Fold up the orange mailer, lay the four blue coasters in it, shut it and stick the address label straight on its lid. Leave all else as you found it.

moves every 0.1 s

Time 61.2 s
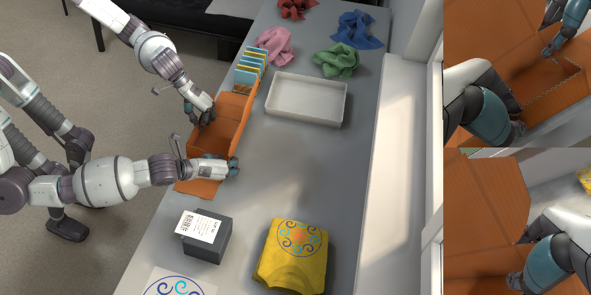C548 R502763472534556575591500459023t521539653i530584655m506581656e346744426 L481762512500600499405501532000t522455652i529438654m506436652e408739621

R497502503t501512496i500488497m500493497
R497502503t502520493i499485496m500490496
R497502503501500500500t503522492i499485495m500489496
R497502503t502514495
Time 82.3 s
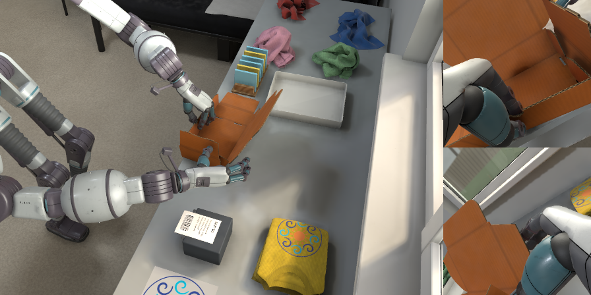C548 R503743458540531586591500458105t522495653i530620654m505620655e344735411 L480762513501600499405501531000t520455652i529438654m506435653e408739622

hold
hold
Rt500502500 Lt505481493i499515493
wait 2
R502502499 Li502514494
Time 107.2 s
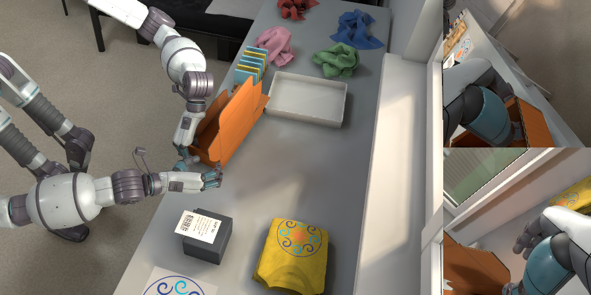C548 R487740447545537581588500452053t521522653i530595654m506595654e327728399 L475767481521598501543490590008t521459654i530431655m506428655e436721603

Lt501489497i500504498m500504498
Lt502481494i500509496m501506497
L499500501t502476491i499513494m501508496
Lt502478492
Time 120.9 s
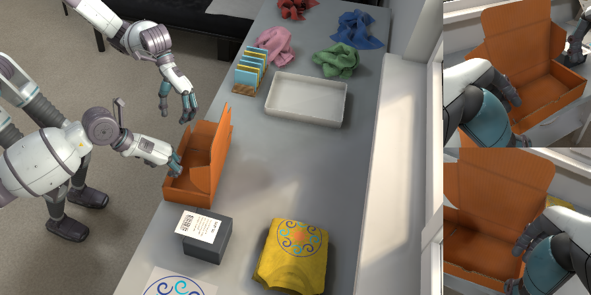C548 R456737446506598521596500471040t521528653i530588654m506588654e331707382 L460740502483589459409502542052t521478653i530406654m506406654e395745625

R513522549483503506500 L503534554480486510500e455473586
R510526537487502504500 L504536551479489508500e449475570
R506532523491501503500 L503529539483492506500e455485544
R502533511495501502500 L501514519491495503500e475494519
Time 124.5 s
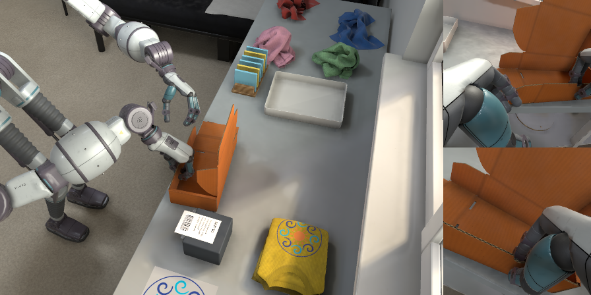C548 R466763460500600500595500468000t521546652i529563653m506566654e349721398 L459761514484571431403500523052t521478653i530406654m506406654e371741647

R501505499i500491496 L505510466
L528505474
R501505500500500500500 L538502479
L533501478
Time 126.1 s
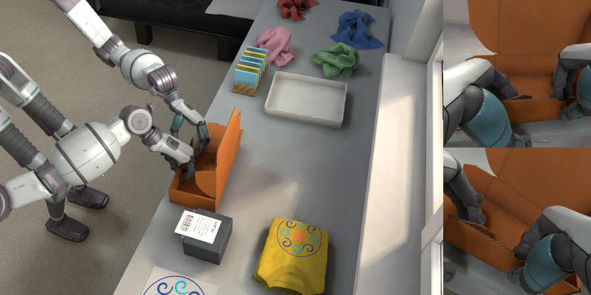C548 R466763460501600500595499470000t522547652i530564653m506565654e348721397 L470764484488579439402500520052t521478653i530404654m506407654e384754611

Lt500491500m500508500
Lt500489500m500510500
Lt500489500m500503500
Lt500490500m500498500
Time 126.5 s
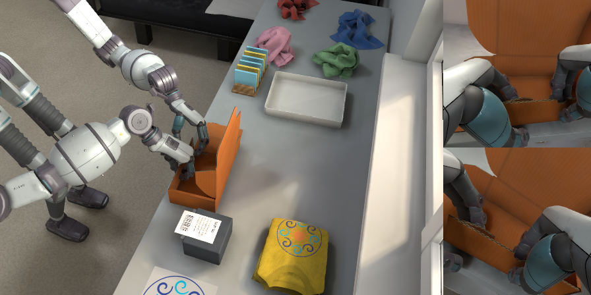C548 R466763460501600500595499470000t522547652i530564653m506565654e348721397 L471764484488579439402500520036t521465653i529404654m506413655e384754611

Lt500501499i500502500m500502499
Lt501497498i500506499m500505498
Lt501490496i500511499m500509498
Rt501518494m501491496 Lt502483495i500513498m500509497
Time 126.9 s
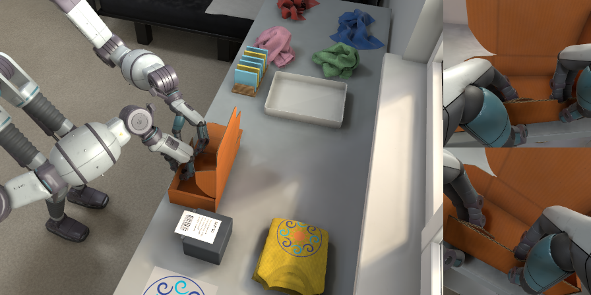C548 R466763460501600500595499470000t522547652i530564653m506565654e348721397 L471764484488579439402500520023t522458651i529412654m506416654e384754611

Lt501487496
Lt501490498i500508499m501508499
Li500506499m501507499
Lt500496499m500507499
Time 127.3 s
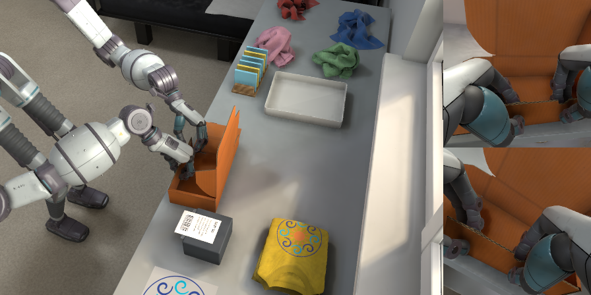C548 R466763460501600500596499470000t522546653i530563653m506564654e348721397 L471764484488579439402500520005t523446648i529420653m506422653e384754611

Lt500495499i500506499m500508499
Li500506499
Lt500494499i500506499m500508498
Lt500493498i500507499m500509498
Li500507498
hold
Lt500495499i500504499m501507498
Lt500498499i500501500m500502499
Lt500500499i500499500m500499500
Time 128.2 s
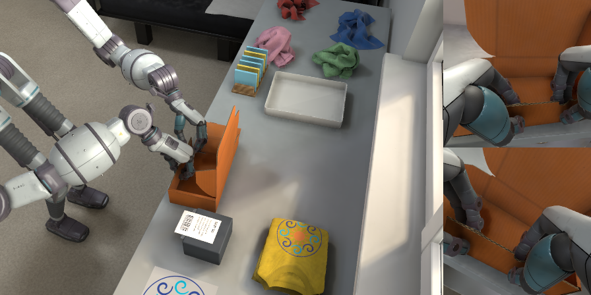C548 R466763460501600500596499470000t522546653i530563653m506564654e348721397 L471764484488579439402501520004t523447649i529421653m505423655e384754611

Lt500501500i500499500
Lt500501500i500499500m500499500
Lt500501500i500499500
Lt500503500i500497500m500497499
Lt500512502i500492500m500492499
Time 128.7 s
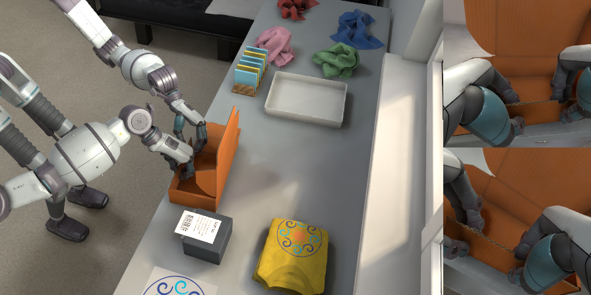C548 R466763460501600500596499470000t522546653i530563653m506564654e348721397 L471764484488579439402500520010t523449649i530418653m505420655e384754611

Lt499519503i500487501m500488499
Lt499522503i500484501m501487500
Lt499519502i500483500
Lt499513501i500487499
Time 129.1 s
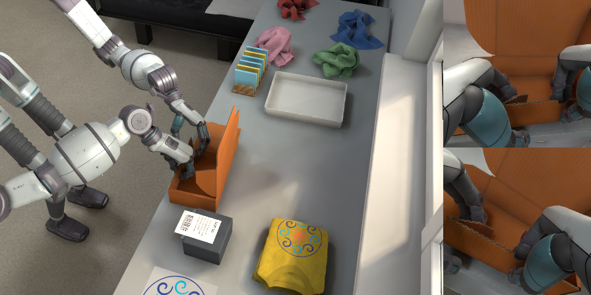C548 R466763460501600500596499470000t522546653i530563653m506564654e348721397 L471764484488579439402500520051t522473653i530398654m506406654e384754611

Li501492500m500499500
Li500501500
L502501502500501500500i500505501
L508500513498502501500i500506500e508492518
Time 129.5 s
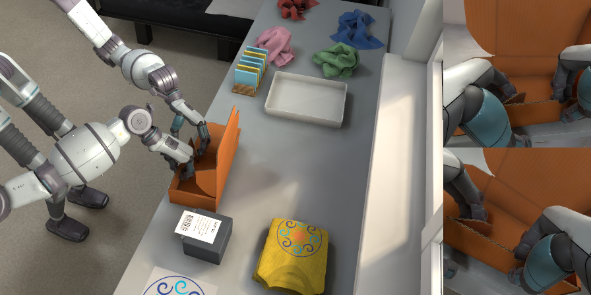C548 R466763460501600500596499470000t522546653i530563653m506564654e348721397 L471764485487578439402500521056t521478653i530397654m506406654e384754611

Rt500519493i500491497m500491495 L515498526496504501500i500505500e512486532
L521496535494504501500i500503500
L525495538494504502500
L530494540494502502500i500501500
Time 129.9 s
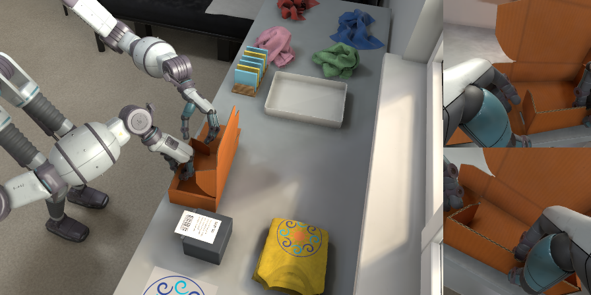C548 R466763460501600500596499470000t521546652i530563653m505564654e348721397 L480762499482573434403500526054t521478653i530401654m506406654e389747625

L537492539495501502500i500502500
L546495527495500501500
L554498513495500501500i500503500
L556503501496500501500i500503500
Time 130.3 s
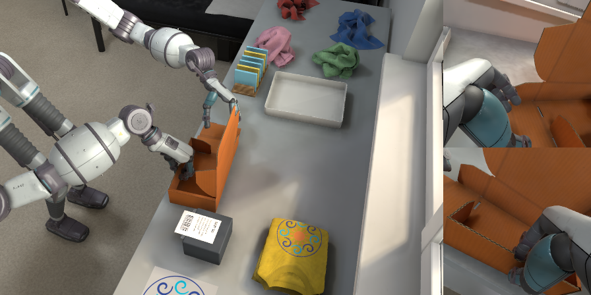C548 R466763460501600500596499470000t521546652i530563653m505564654e348721397 L499760508481568429404500527053t521478653i530403654m506406654e399740631

L557504495497499501500i500503500
L557505490498499501500
L555506485
L553506482499500500500
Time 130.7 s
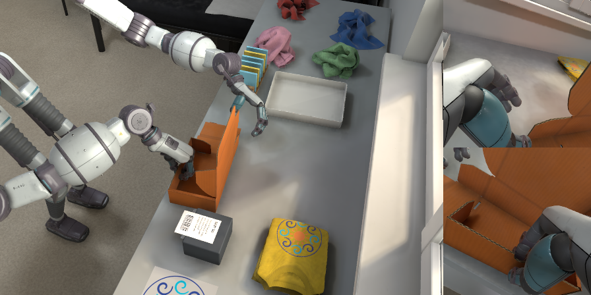C548 R466763460501600500596499470000t521546652i530563653m505564654e348721397 L523761504479565427404499527052t521478653i530406654m506406654e414736619

L547508478
L523509470
L496509464500499499500
L478507475
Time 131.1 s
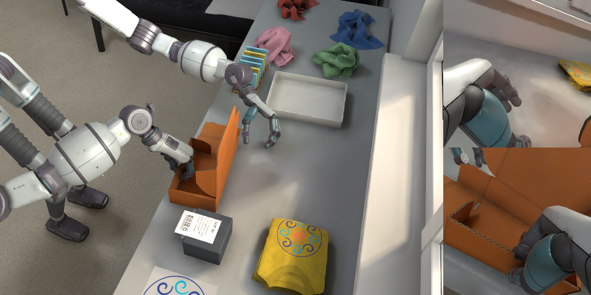C548 R466763460501600500596499470000t521546652i530563653m505564654e348721397 L529764492479564426404500527052t521478653i530406654m506406654e422734604

L474503492
L474501501
L474501501
L472501496
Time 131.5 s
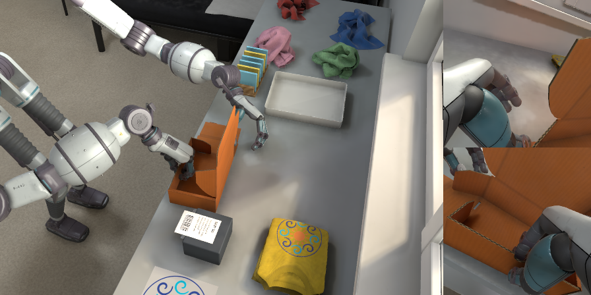C548 R466763460501600500596499470000t521546652i530563653m505564654e348721397 L519764492481565426403501526051t521477653i530406654m506406654e415739609

L470501491t501501501
L473501484t501502501
L480501479t501503501
L490501477498500501500t501503500e498505488
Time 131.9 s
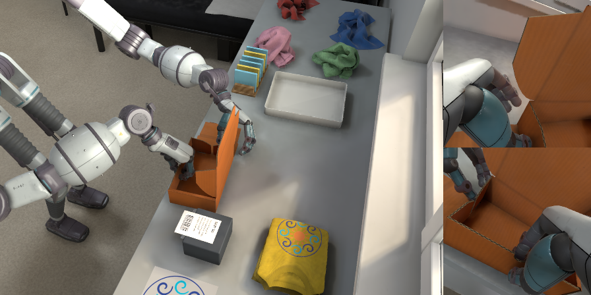C548 R466763460501600500596499470000t521546652i530563653m505564654e348721397 L508765485480564426403500526052t521478654i530406654m506406654e409743609

L497501477496500502500e501503486
L503501477494500502500e503502483
L505502479494500501500
L504501486496500501500
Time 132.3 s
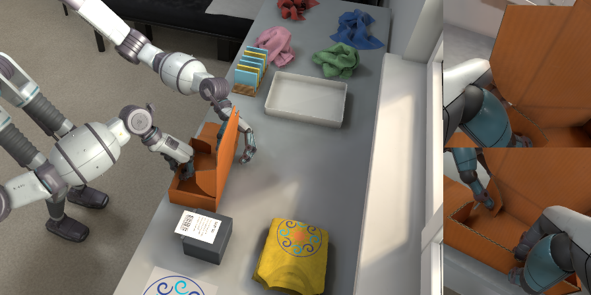C548 R466763460501600500596499470000t521546652i530563653m505564654e348721397 L509765476479558421403500526054t521480653i530406654m506406654e410744602

L502501495t501499500
hold
Lt501498500
hold
Lt500499500i500501500m500501500
L499501499i500505500m500505500
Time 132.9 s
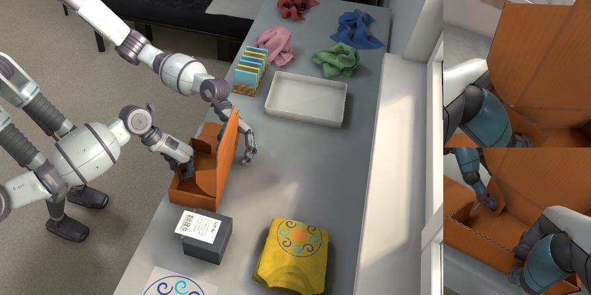C548 R466763460501600500596499470000t521546652i530563653m505564654e348721397 L509765475479557421403500526054t522480653i530406654m506406654e410744601

L498501499499500500500i500508500m500508500
L497502499i500510500m500511500
L497502499i500511500m500511500
L497501499499500501500i500511500m500511500
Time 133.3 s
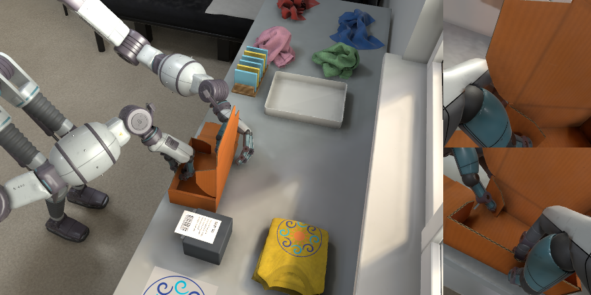C548 R466763460501600500596499470000t521546652i530563653m505564654e348721397 L508765475479557420403500526043t521480653i530417655m506417654e409744601

L497501499t500496500i500499500m500498500
L498501499t500493499i500497499m500496499
L499500499t501489499i500500499m500498499
Li500504499m500503499
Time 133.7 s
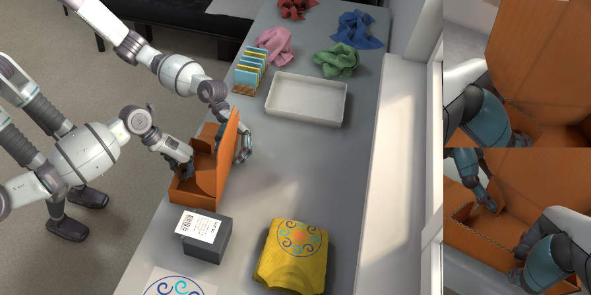C548 R466763460501600500596499470000t521546652i530563653m505564654e348721397 L507765475478556420403500526036t521474653i530418654m506417654e408745601

L500501500i500504500
Lm500502500
Lt500497499i500501500m500502500
Lt500497500i500502500
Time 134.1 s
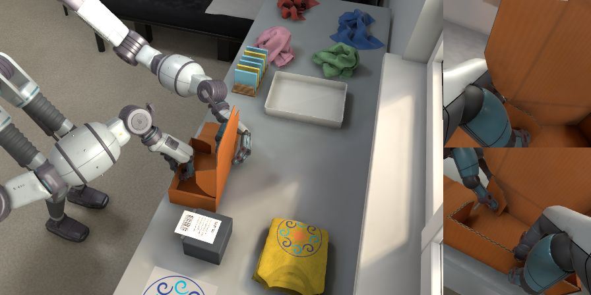C548 R466763460501600500596499470000t521546652i530563653m505564654e348721397 L507765475478556420403500526027t522469652i530422654m506421653e408745601

hold
Lt500497500i500502500m500501500
Lt500497500i500502500m500502501
Lt500496500i500502500
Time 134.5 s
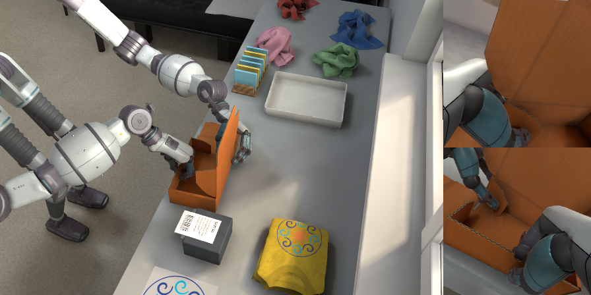C548 R466763460501600500596499470000t521546652i530563653m505564654e348721397 L507765475478556420403500526024t522467653i530424654m506423654e408745601

Lt500495499i500503499m500503500
Ri499491496m502490495 Lt500494499i500505499m500504499
Lt500494499i500506499m500504499
Lt500494499i500506499
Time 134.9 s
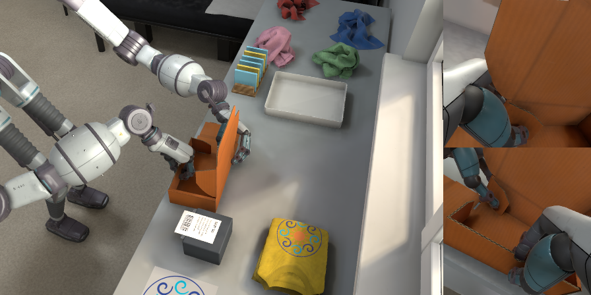C548 R466763460501600500596499470000t521546652i530563653m507564654e348721397 L507765475478556420403500526017t522463652i530426654m506426654e408745601

Lt500494499i500507498m500504499
Lt500494499i500508498m500505499
Lt500494499i500508498m500505499
Lt500494499i500509498m500505499
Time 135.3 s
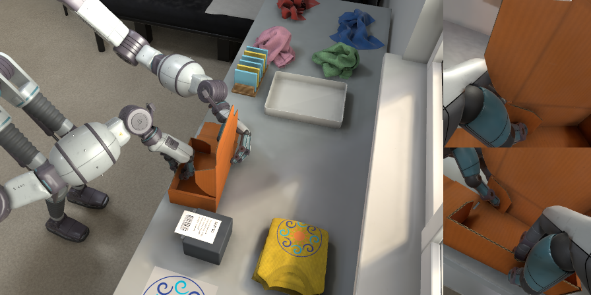C548 R466763460501600500596500470000t521546653i530563653m507564654e348721397 L507765475479556420403500526008t522458652i530429654m506429654e408745601

Lt500493498i500509497m500505498
Lt500495499i499507498m500505499
Lt500498500i500504499m500502500
Lt500499500i500501500m500501500
Lt500501500i501500500m500499500
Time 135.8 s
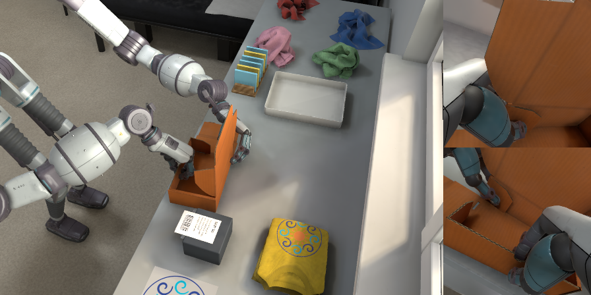C548 R466763460500600500596500470000t521546653i530563653m507564654e348721397 L507765475479556420403500526005t522456652i530430654m506430654e408745601

Li500499500
Lt500502500m500499500
Li500499500m500499500
Lt500503500i500497499m500497499
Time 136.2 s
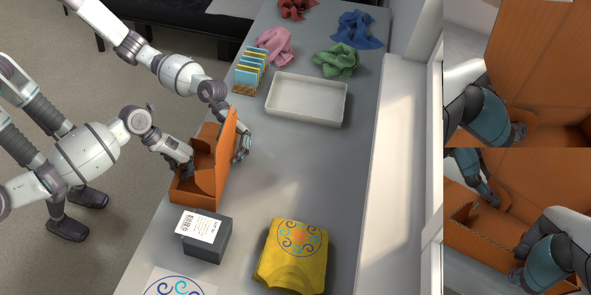C548 R466763460501600500596500470000t521546653i530563653m507564654e348721397 L507765475478556420403500526010t522458652i530428654m506428654e408745601

Rt502519493m500491495 Lt500509500i500490499m500490499
Lt500512501i500487500m500488500
Lt500513501i500491501m500492501
L501500502t500510501
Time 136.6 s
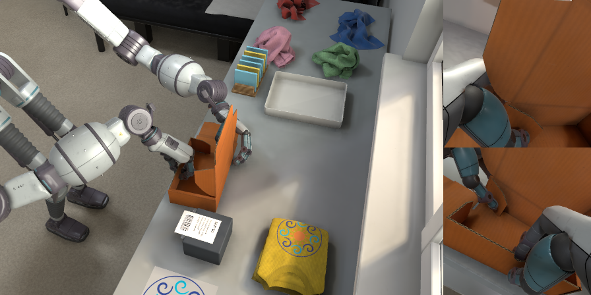C548 R466763460501600500596500470000t522546652i530563653m507564654e348721397 L507765475478556420403500526034t521471653i530416654m506417654e408745601

L504499511i500500501
L507497523500499500500
L508496529
L508496531t500496500
